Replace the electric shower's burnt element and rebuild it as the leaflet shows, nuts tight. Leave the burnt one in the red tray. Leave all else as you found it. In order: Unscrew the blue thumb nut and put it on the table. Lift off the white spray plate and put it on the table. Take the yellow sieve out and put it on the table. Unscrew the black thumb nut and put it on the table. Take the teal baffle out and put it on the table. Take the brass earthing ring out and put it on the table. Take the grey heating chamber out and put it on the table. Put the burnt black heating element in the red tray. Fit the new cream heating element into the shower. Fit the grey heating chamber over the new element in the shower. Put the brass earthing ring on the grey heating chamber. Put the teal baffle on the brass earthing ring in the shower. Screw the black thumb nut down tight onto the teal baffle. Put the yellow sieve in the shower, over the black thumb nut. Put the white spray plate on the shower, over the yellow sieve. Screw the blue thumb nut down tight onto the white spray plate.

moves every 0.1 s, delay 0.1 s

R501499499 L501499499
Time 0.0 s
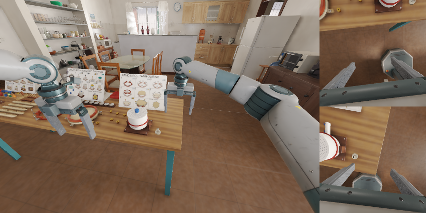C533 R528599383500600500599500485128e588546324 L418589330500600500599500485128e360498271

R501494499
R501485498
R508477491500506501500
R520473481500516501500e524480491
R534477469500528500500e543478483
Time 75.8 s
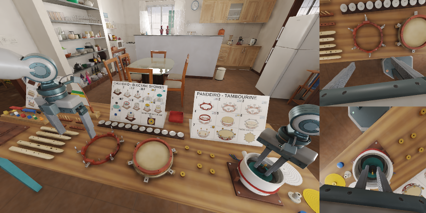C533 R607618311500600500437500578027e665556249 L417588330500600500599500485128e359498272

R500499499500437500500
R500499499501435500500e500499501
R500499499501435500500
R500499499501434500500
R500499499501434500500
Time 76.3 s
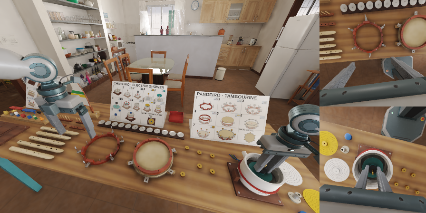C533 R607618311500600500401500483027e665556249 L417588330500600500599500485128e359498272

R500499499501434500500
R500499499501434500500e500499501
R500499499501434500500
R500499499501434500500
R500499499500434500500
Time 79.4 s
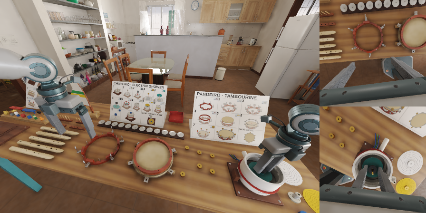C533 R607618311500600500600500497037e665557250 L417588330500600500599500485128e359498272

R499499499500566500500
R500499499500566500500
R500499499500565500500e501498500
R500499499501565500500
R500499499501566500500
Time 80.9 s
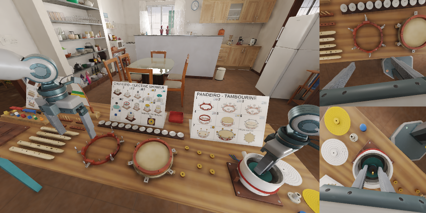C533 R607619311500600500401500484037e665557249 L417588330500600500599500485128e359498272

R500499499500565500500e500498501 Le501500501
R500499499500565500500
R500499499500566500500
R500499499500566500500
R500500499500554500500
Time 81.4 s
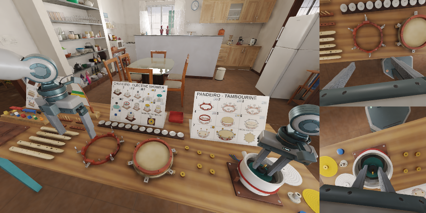C533 R607618311500600500438500579037e665556249 L417588330500600500599500485128e359498272

R500500499500533500500
hold
R499499499
R499499499500501500463
hold
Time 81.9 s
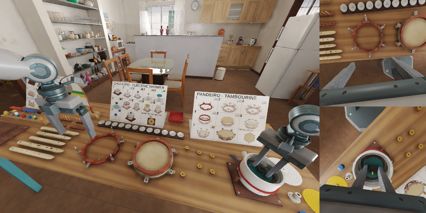C533 R607619311500600500456500590027e665557249 L417588330500600500599500485128e359498272

hold
hold
R500499499500488500500
R500498499500467500500e500497502
R500498499500448500500
R500498499500438500500
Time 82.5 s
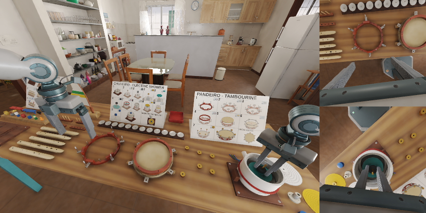C533 R607619311500600500437500578027e665556249 L417588330500600500599500485128e359498272

R500498499500435500500
R500497499501434500500
R500497499501434500500e500498502
R500497499501434500500
R500497499501434500500
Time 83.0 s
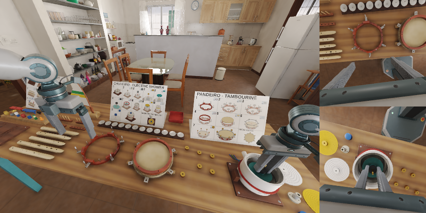C533 R607618311500600500402500482027e665556249 L417588330500600500599500485128e359498272

R500496499501434500500
R500496499501434500500
R500496499500434500500e500498502
R500496499500434500500e501497502
R500496499501434500500e500497501
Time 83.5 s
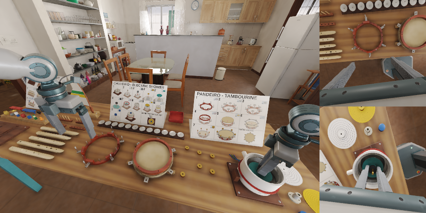C533 R606618311500600500460500408027e665556249 L417588330500600500599500485128e359498272

R500496499501434500500e500499501
R500496499500434500500e500500501
R500496499500434500500e500500501
R500496499500434500500e500500501
R500496499501434500500e500499501
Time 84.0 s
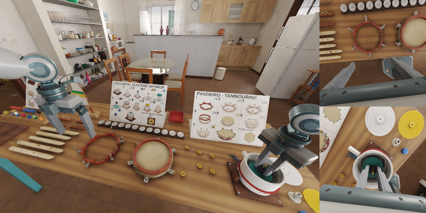C533 R606618311500600500546500411027e665556249 L417587330500600500599500485128e359497271

R500496499501434500500
R500496499501434500500
R500496499501434500500
R500498499500445500500
R500500499500466499500
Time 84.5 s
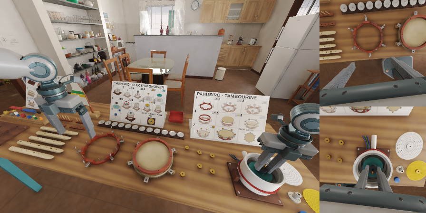C533 R607617311499600500599501489027e665556249 L417588330500600500599500485128e360498272

R500500500
hold
hold
hold
R500493499
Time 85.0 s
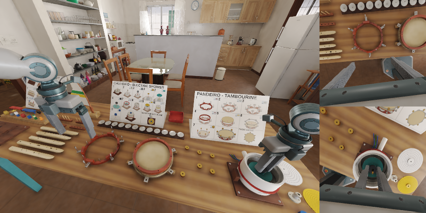C533 R607617311500600500600500509027e665557250 L417588330500600500599500485128e360498272

R500485499
R500471499
R498460502500501500500e497483508
R491460518500505500500
R482467536499510500500
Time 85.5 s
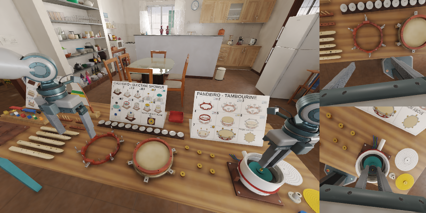C533 R605604315500600501600500506027e664551252 L417587330500600500599500485128e359497272

R476481552499516500500
R472493560500520500500
R472507561501522500500
R472519558501523500500
R476534551501524500500
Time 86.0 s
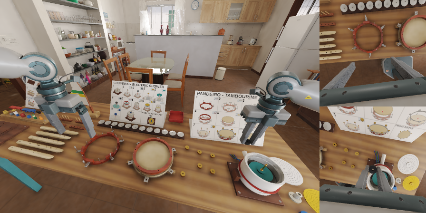C533 R595603337500600499598500479027e653550277 L417587330500600500599500485128e360497271

R480547543501524500500e477518535
R486558531502524500500
R491563521502523500500
R495561511502521500500
R498555505501517500500
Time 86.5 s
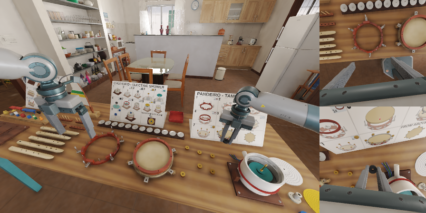C533 R588629351500600500583500445027e646560287 L417588330500600500599500485128e360498271

R499546501501511500500
R500537500
R500526500
R500517499
R500509499
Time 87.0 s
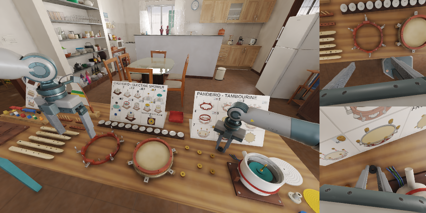C533 R588642351500600500579500439027e645568288 L417588330500600500599500485128e359498271

hold
hold
hold
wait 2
R500499499500500500511
hold
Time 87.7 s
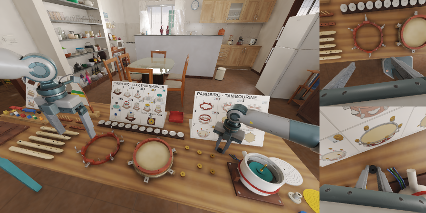C533 R588643351500600500580500439038e645569287 L417588330500600500599500485128e360498271

hold
hold
R500495499
R501486499
R501471498500503500500
R501454497500507500500
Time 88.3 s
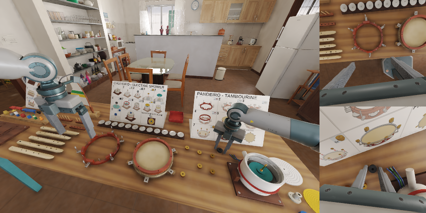C533 R588637351500600500578500438038e645567287 L417588330500600500599500485128e359498271

R502441494500513500500
R504434490500518500500e505467496 Le501499502
R508434482500522500500
R512437472499523500500
R517446461499523500500
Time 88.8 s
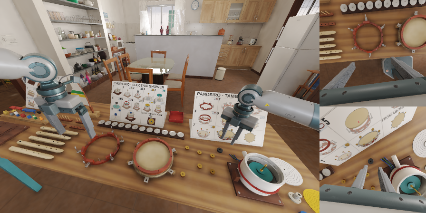C533 R591610344500600501558500418038e649554284 L417588330500600500599500485128e360497271

R522458451499524500500
R526472443499524500500
R528484438499524500500
R528495439499524501500
R525504444499524501500e522501446
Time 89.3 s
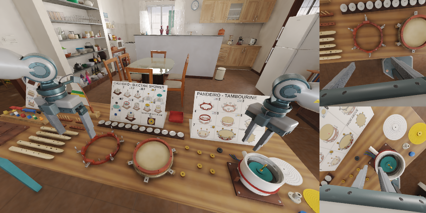C533 R601601323500600501529501404038e660550264 L417588330500600500599500485128e359498272

R520509456499522500500
R512512470499519500500
R506511483499513500500
R502507492499508500500
R501502497
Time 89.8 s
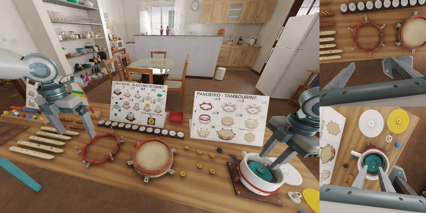C533 R607605311500600500503500400038e665551250 L417588330500600500599500485128e360497272

R500500499500501500500
R500499499
hold
R500500499
R500506499
R500513499
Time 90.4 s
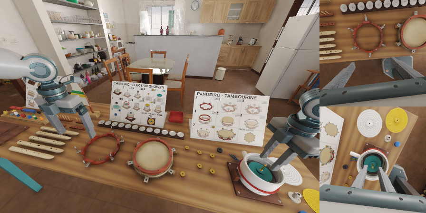C533 R607606311500600500503500400038e665551250 L417588330500600500599500485128e360497272

R500522499
R500529499
R500530499
R499526499
R499518499
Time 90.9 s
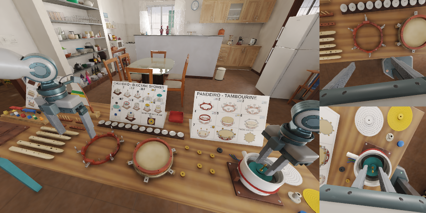C533 R607617311500600500503500400038e665556250 L417588330500600500599500485128e359497272

R499512499
hold
R500502499
hold
R500499499500500500462
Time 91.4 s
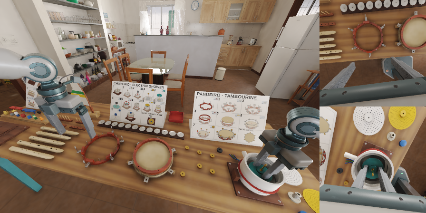C533 R607621311500600500503500400038e665557249 L417588330500600500599500485128e360498272

hold
hold
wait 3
R500491500
R500480500
R500462499
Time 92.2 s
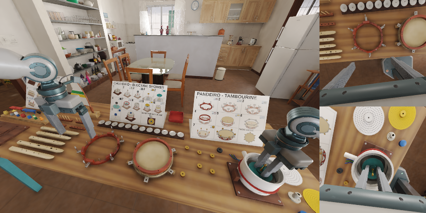C533 R607619311500600500503500400026e665556250 L417588330500600500599500485128e359497272

R497449498e498481506
R481451493e495478515
R462462489
R446479484
R439494483
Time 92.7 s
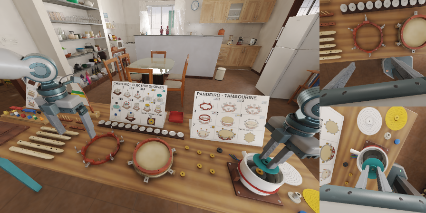C533 R599602309500600501503501400026e662548257 L417588330500600500599500485128e359497272

R438510482
R442524483500501501500
R451539485e479513541
R461551488
R472558491500501501500
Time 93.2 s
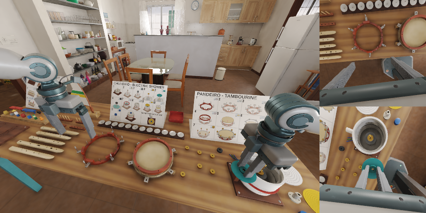C533 R574612302501600500502500400026e654551276 L417588330500600500599500485128e360497272

R481560493
R490557495500501501500
R495551497e497532501
R498542498
R499533499
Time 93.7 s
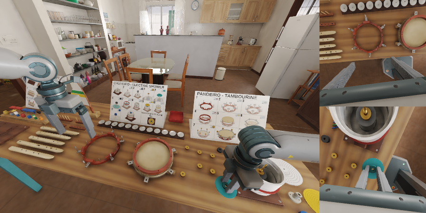C533 R568634300500600500501500400026e651566280 L417588330500600500599500485128e360497272

R500523499
R500515499
R500508499
hold
hold
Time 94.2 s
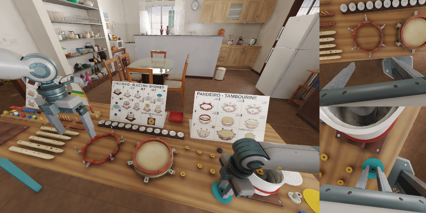C533 R568643300500600500501500400026e650570280 L417588330500600500599500485128e360498272

hold
R501500500500500500511
hold
hold
R500499499
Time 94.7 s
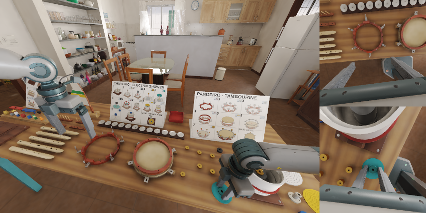C533 R568643300500600500501500400037e651570280 L417588330500600500599500485128e360498272

R500495499
R500487499
R501473499
R501458499
R504445500e503464500
